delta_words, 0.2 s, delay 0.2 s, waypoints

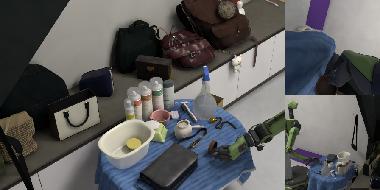R 258 1321 1318, -85 36 38, -41 0 -91, 6, tips 15 31 124, 16 62 126, 6 43 71, -10 40 65. Camera 1363, -3 60 80, 100 5 0

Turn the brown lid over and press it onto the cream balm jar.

R right 9 up 16 near 3 tipnear 3 ccw 1 tipright 2 open 30t500476501i499524500m500500501r500500500
